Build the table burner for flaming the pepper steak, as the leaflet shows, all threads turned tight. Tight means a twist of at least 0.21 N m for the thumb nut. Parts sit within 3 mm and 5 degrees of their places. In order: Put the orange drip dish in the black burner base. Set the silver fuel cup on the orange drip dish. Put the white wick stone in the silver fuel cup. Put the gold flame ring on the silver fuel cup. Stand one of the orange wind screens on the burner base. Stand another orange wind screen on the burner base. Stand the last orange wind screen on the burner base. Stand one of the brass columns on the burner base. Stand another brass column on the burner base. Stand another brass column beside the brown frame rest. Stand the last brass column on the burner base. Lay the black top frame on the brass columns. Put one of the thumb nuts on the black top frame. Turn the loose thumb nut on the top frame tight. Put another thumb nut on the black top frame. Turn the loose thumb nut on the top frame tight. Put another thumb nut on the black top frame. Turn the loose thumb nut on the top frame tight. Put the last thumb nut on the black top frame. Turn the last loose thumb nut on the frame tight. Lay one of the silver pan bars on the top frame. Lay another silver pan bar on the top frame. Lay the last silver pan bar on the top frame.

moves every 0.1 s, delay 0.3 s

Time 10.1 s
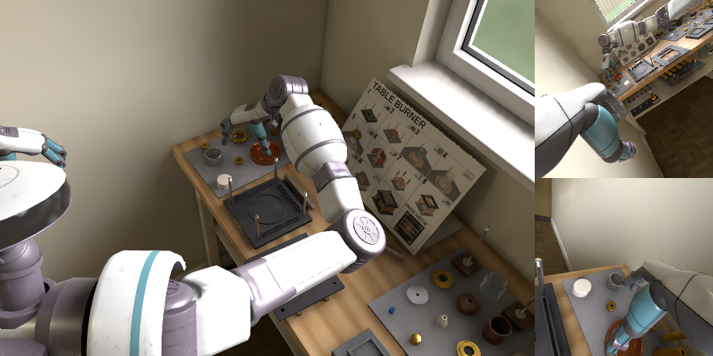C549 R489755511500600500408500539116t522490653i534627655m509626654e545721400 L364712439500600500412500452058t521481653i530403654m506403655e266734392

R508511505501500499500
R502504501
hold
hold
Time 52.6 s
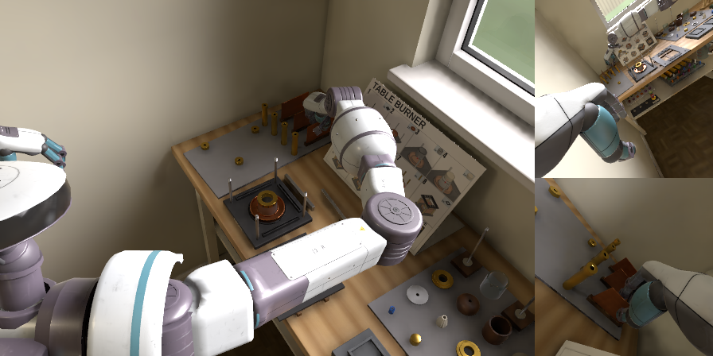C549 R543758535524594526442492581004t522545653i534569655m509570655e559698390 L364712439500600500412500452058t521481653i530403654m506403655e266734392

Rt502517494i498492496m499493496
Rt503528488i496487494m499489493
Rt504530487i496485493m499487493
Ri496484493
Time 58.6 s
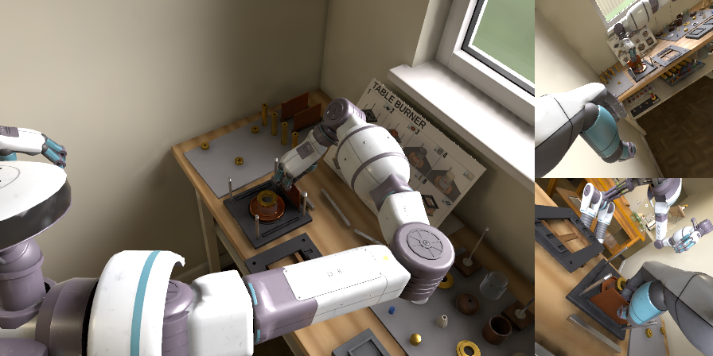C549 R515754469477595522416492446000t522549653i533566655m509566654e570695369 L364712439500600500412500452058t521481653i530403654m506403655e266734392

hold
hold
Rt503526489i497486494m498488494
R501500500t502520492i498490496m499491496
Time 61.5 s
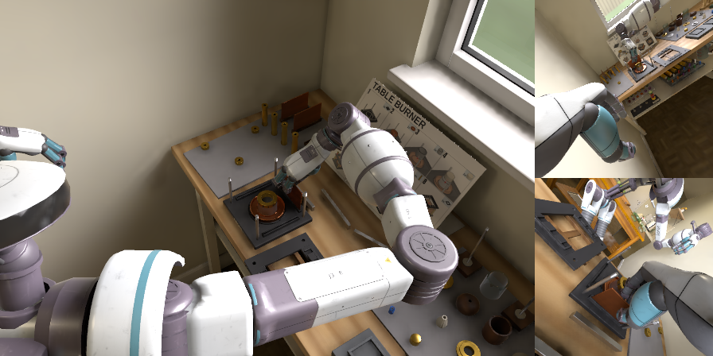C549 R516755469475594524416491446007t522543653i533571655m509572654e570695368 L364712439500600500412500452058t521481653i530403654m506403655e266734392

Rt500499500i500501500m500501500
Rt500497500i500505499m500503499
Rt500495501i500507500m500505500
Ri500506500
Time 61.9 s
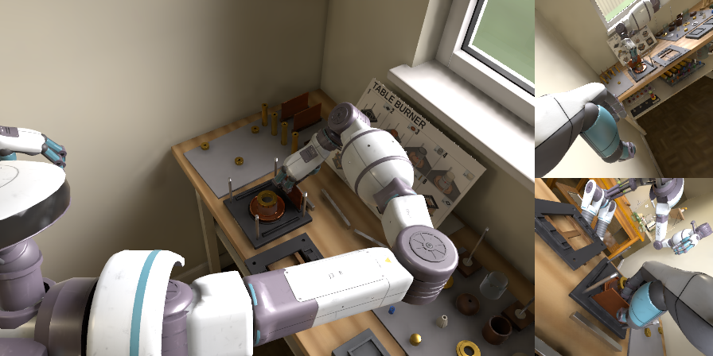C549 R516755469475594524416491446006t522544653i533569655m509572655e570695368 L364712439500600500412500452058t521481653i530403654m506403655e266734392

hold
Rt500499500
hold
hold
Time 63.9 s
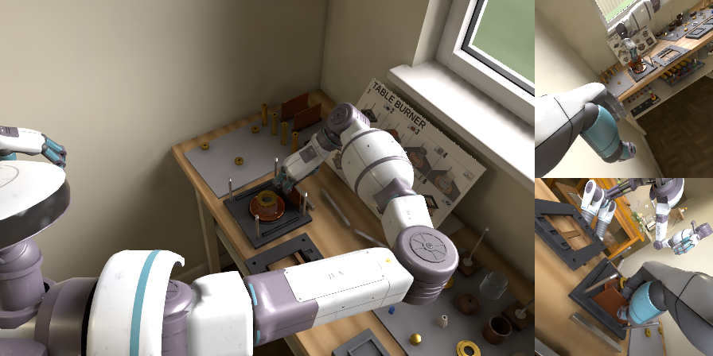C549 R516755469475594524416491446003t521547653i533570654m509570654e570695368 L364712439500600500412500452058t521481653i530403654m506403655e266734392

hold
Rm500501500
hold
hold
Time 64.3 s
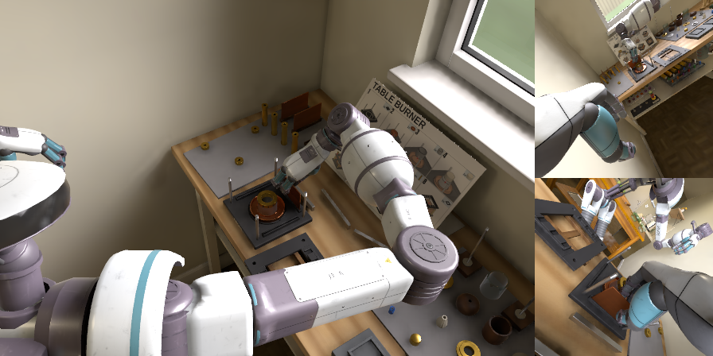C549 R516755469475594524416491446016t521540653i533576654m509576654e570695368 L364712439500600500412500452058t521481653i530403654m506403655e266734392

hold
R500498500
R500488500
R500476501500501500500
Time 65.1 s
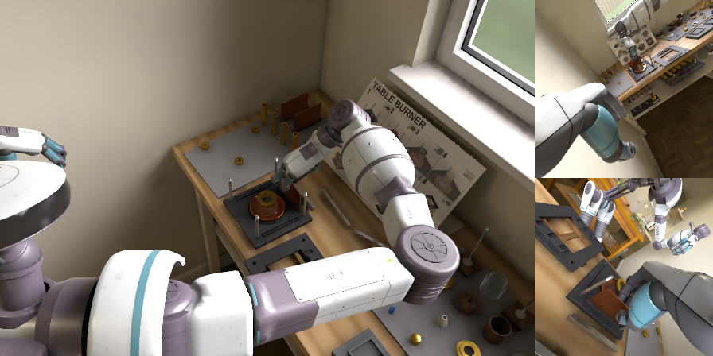C549 R516749469475594524416491447016t522540653i533577654m509577654e570694368 L364712439500600500412500452058t521481653i530403654m506403655e266734392

R507499537495520501500
R508499538496520501500
R507500537496520501500
R507499537496521501500
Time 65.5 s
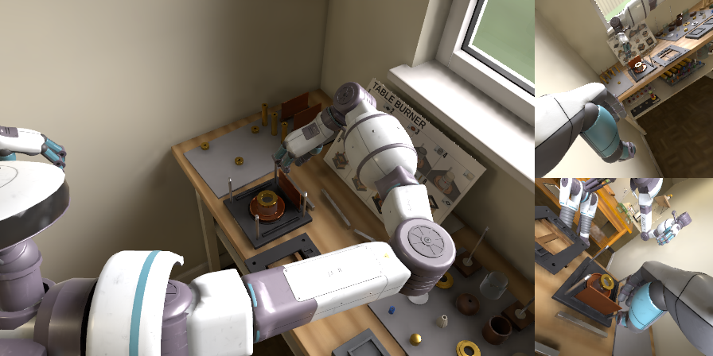C549 R518742480479595523407488465021t521537653i533579654m509579654e568694374 L364712439500600500412500452058t521481653i530403654m506403655e266734392

R507500538496521501500
R508500538496521501500e492499516
R508500538496520500500e492496516
R508499537497520500500
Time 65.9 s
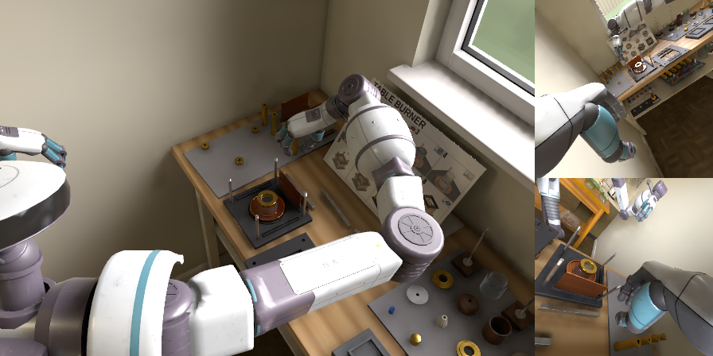C549 R521741495484596521401485493021t521537653i533579654m509579654e565696381 L364712439500600500412500452058t521481653i530403654m506403655e266734392

R507500537497520501500
R508500538496521501500
R508500538496521501500
R507500538496521500500
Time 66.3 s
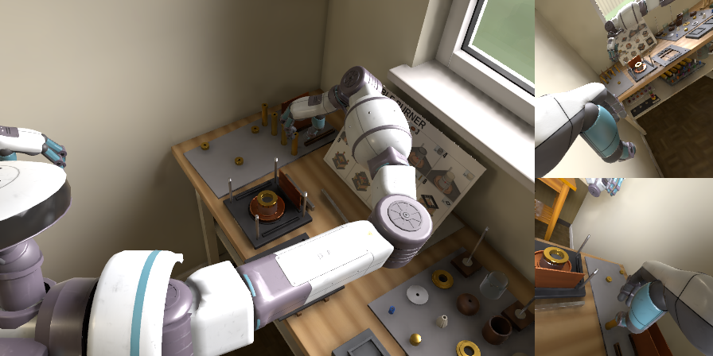C549 R525742510488598519404484521022t521537653i533579654m509579654e561695389 L364712439500600500412500452058t521481653i530403654m506403655e266734392

R507500538496521500500e486496522
R507499538496520500500e484494523
R508500538496520500500e483492524
R508500538496520500500
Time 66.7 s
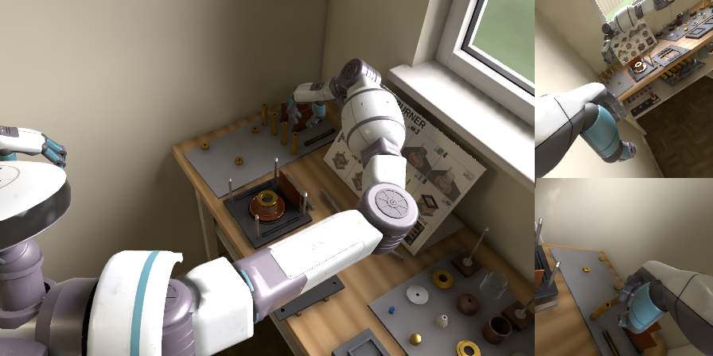C549 R528741525492599515414485549022t521537653i533579654m509579654e555695398 L364712439500600500412500452058t521481653i530403654m506403655e266734392

R508500538496521500500
R508501536497520500500
R506506528498515499500
R504511518499510499500
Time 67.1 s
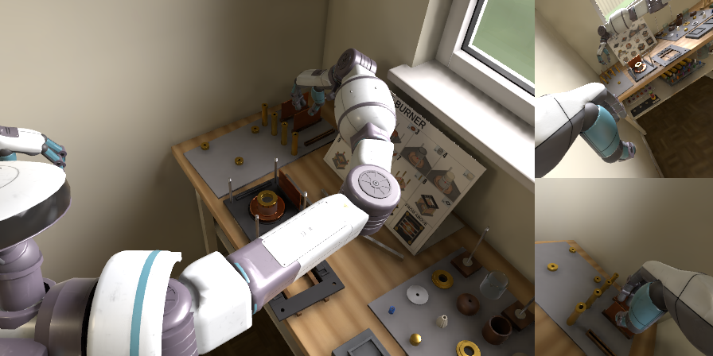C549 R531741540494599510431489571022t521537653i533579654m509579654e547692409 L364712439500600500412500452058t521481653i530403654m506403655e266734392

R502509509
hold
hold
hold
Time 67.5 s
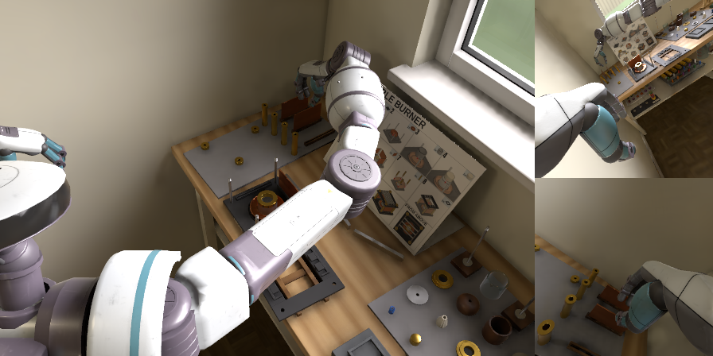C549 R533744550495600507446491584022t521537653i533579654m509579654e541692415 L364712439500600500412500452058t521481653i530403654m506403655e266734392

R500501500500500500500
hold
hold
R501508499500499500500
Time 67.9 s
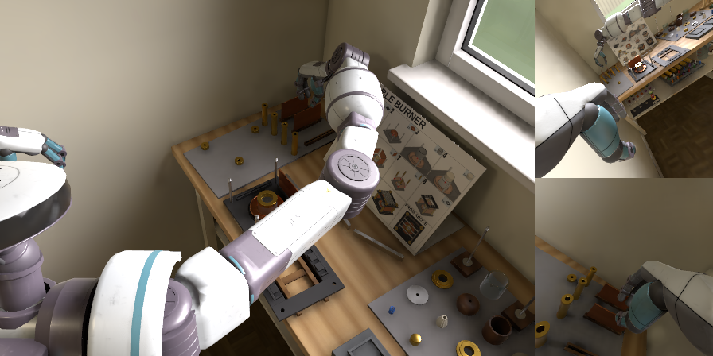C549 R533744550496600508446491584022t521537653i533579654m509579654e541692415 L364712438500600500412500452058t521481653i530403654m506403655e266734392

R502516497
R502525497
R501525499500499500500e498507501
R500524500e496507503
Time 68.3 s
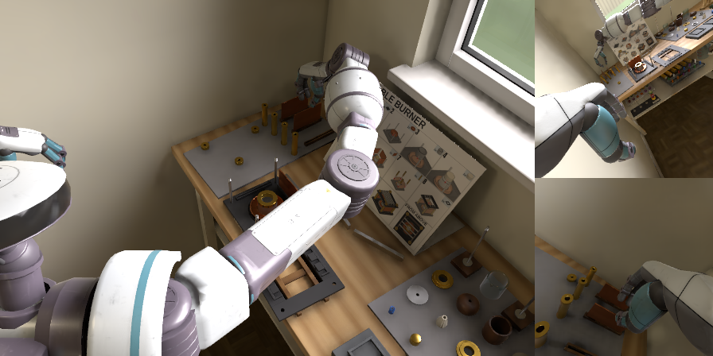C549 R534746550495600508445491583022t521537653i533579654m509579654e541693415 L364712439500600500412500452058t521481653i530403654m506403655e266734392

R499518501
R500511500
R500503500
hold
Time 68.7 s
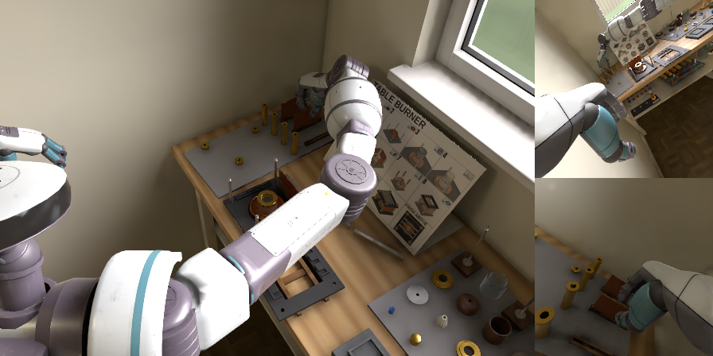C549 R534756549495600507445491583022t521537653i533579654m509579654e539697415 L364712439500600500412500452058t521481653i530403654m506403655e266734392

Rt500501500i500499500m500499500
Rt500504500i500496500m500495500
hold
Rt500504500i500496500m500495500
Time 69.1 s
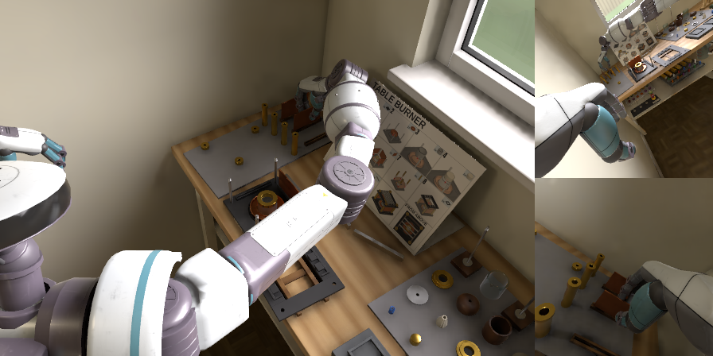C549 R534757549495600507445491583022t521537653i533579654m509579654e539697415 L364712439500600500412500452058t521481653i530403654m506403655e266734392

Rt500503500i500496500m500495500
Rt500503500i500496500m500495500
Rt500503500i500495500m500495500
Rt500503500i500495500m500495500
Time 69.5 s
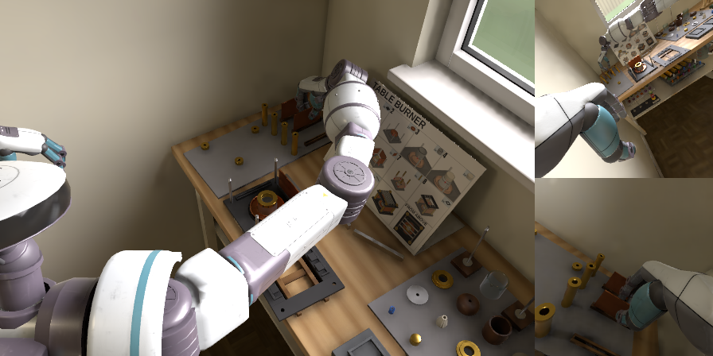C549 R534757549495600507445491583012t522541653i533575654m509574654e539697415 L364712439500600500412500452058t521481653i530403654m506403655e266734392

Rt500503500i500495500m500495500
Rt500503500i500495500
Rt500499500i500499500m500499500
Rt501511497i499496498m499495497
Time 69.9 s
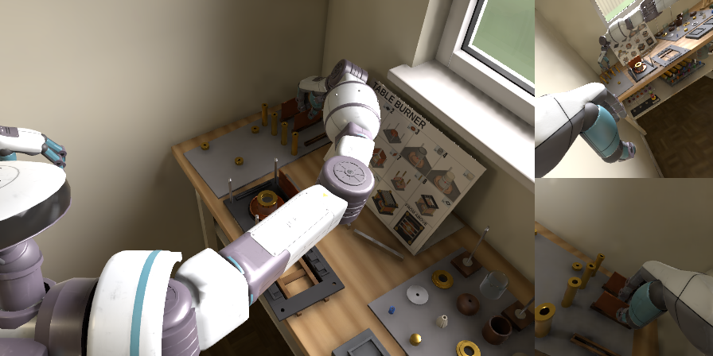C549 R534757549495600507445491583003t522545653i533569655m509567655e539697415 L364712439500600500412500452058t521481653i530403654m506403655e266734392

Rt502522491i498491495m499490494
Rt503530487i497487494m498486492
Rt503528488
Ri497487495
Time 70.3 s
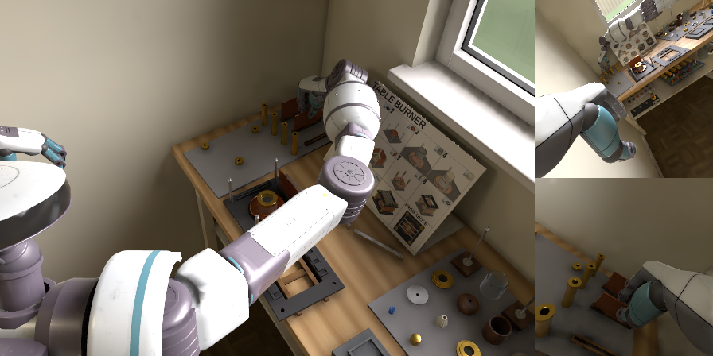C549 R534757549495600507445491583000t522546653i533566654m509566654e539697415 L364712439500600500412500452058t521481653i530403654m506403655e266734392

hold
Rm501486492
hold
hold
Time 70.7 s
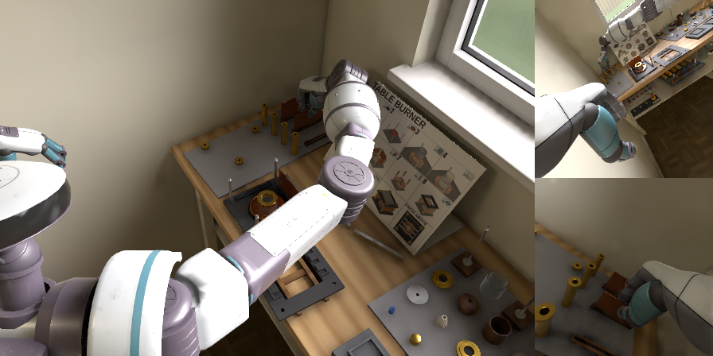C549 R534757549495600507444491583000t521548652i533565654m506565654e539697415 L364712439500600500412500452058t521481653i530403654m506403655e266734392

R500488500
R500475500
R500457498
R498448493
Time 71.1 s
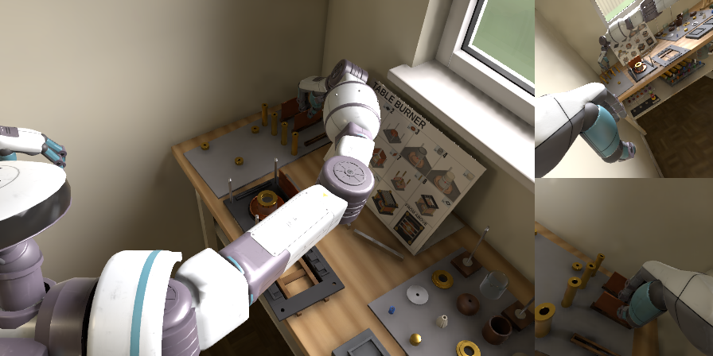C549 R534757549495600507445491583000t522548652i533565654m510565654e539697415 L364712439500600500412500452058t521481653i530403654m506403655e266734392

R495448481e524477479
R493456468e533480466
R491472454499501500500e539487455
R489483447e539492447
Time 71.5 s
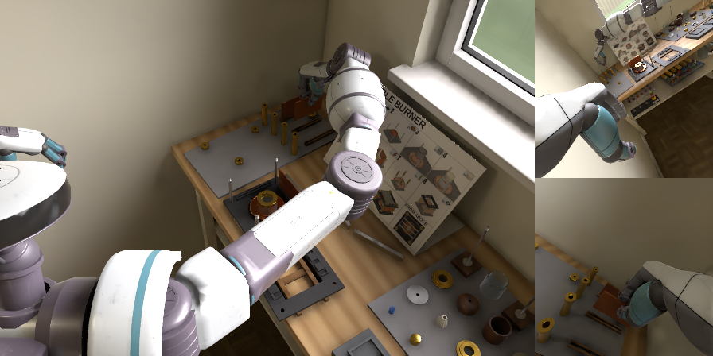C549 R533738547496600508445491583000t522548652i533565654m510565654e545689411 L364712439500600500412500452058t521481653i530403654m506403655e266734392

R487492443499501501500e536495447
R486494443e532495446
R486494442
R487495442499500501500
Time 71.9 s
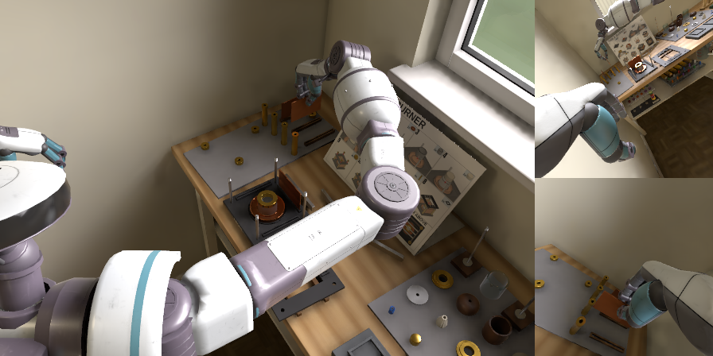C549 R529730527497600508446492584000t522548652i533565654m510565654e560685392 L364712438500600500412500452058t521481653i530403654m506403655e266734392

R487494442500501501500
R487495442
R486495442
R486495443499500501500
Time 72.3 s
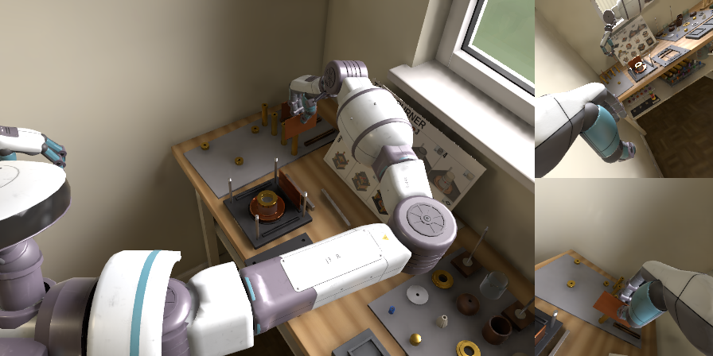C549 R523727504497600508447491584000t522548652i533565654m510565654e570683371 L364712439500600500412500452058t521481653i530403654m506403655e266734392

R486496443
R487495443499501501500
R487494442
R487495442
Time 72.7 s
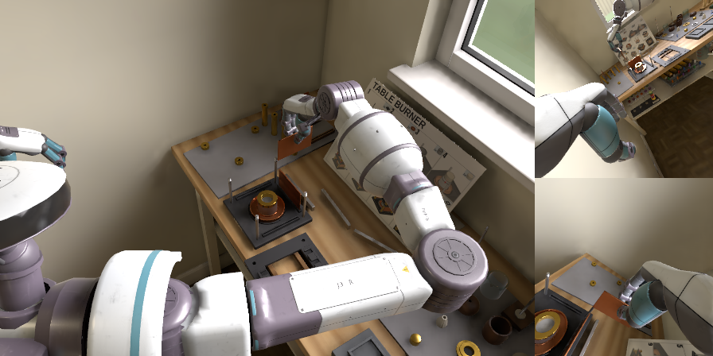C549 R518725481497600509448491585000t522548652i533565654m510565654e576680351 L364712439500600500412500452058t521481653i530403654m506403655e266734392

R487498443499500501500
R487504445e501492451
R489520453499501501500
R492536464
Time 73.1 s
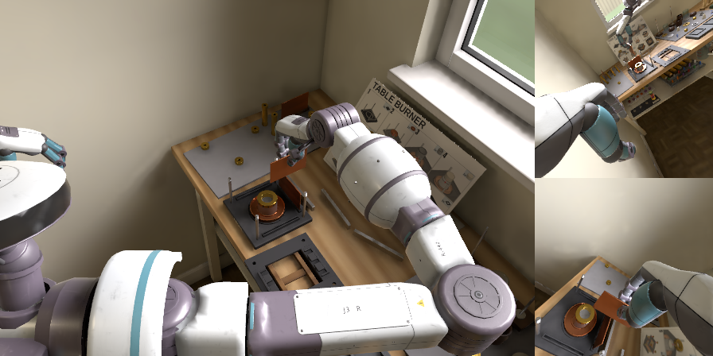C549 R513723458496600509449491585000t522548652i533565654m510565654e578675331 L364712439500600500412500452058t521481653i530403654m506403655e266734392

R496551480
R499553493
R500545499
R500532500
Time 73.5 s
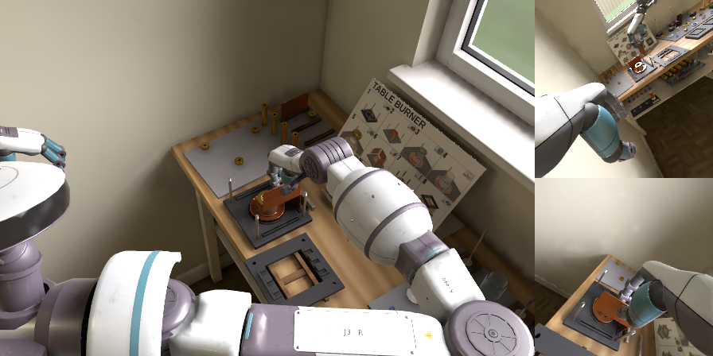C549 R509735443496600509450491586000t522548652i533565654m510565654e577673317 L364712438500600500412500452058t521481653i530403654m506403655e266734392

R499516500
hold
R500499500
hold
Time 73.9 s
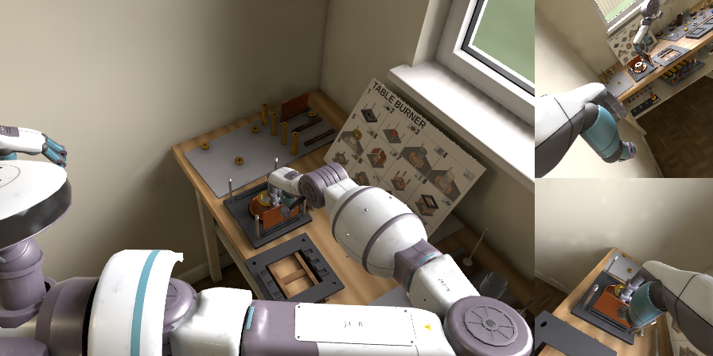C549 R509750443495600508449491586000t522548652i533565654m510565654e577673319 L364712439500600500412500452058t521481653i530403654m506403655e266734392

hold
hold
R501500501497500502500
R502501502495499504500
R503502504493499505500
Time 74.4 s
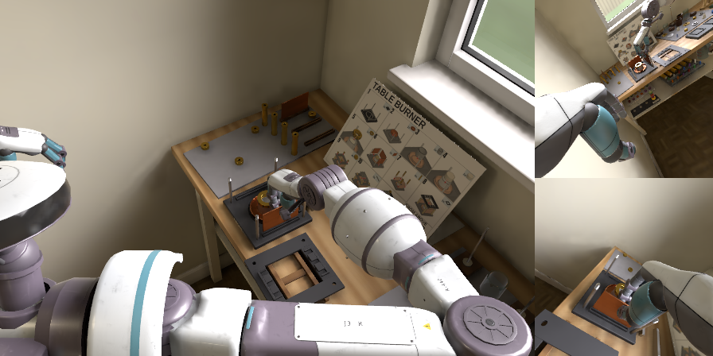C549 R509750443495600508450491586000t522548652i533565654m510565654e577673319 L364712439500600500412500452058t521481653i530403654m506403655e266734392

R503503504494499505500
R502503502496499504500
R501503501498500502500
R499502500
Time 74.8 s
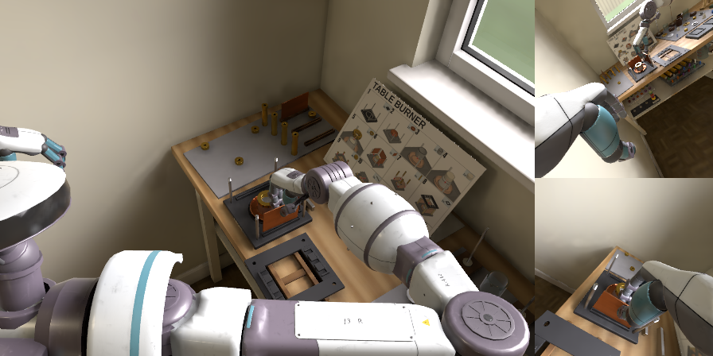C549 R510750444489599500449495586000t522548652i533565654m510565654e578674323 L364712439500600500412500452058t521481653i530403654m506403655e266734392

R499501501
R499501501
hold
R500501500
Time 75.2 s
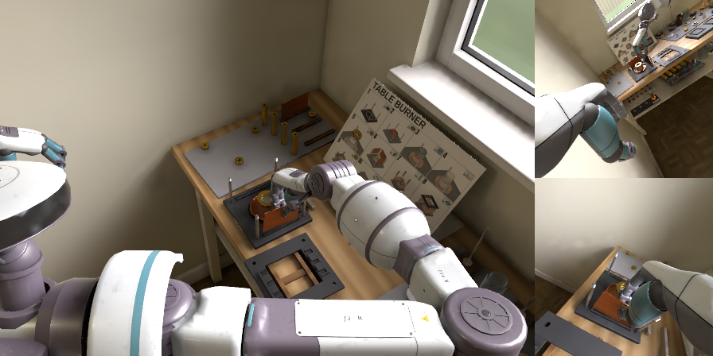C549 R510751444488599498449495586000t522548652i533565654m510565654e578675324 L364712439500600500412500452058t521481653i530403654m506403655e266734392

R501501499
hold
hold
hold
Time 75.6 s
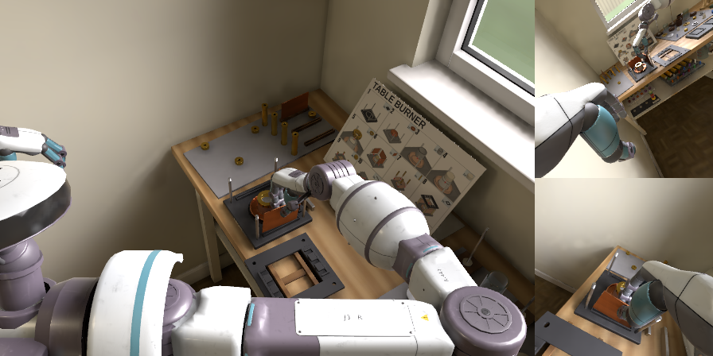C549 R510752444488599498449495586000t522548652i533565654m510565654e578675324 L364712439500600500412500452058t521481653i530403654m506403655e266734392

R501501501501500499500
R502502501501500498500
R501503500502500496500
R499503499503500495500
R497504498503500495500
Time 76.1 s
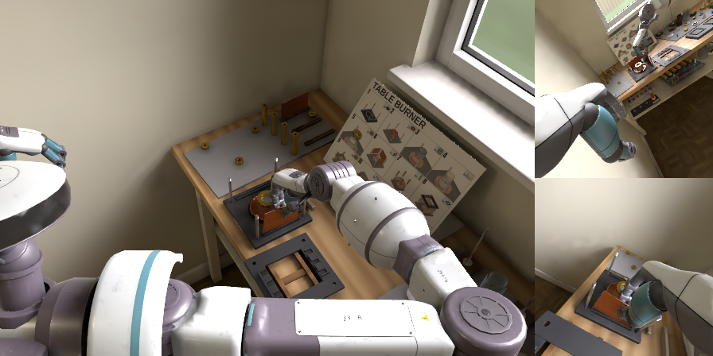C549 R510752444489599499449495586000t522548652i533565654m510565654e578675324 L364712439500600500412500452058t521481653i530403654m506403655e266734392

R497504498503500495500
R498504498t503528488i498488495m497485492
R499504498
R500503499
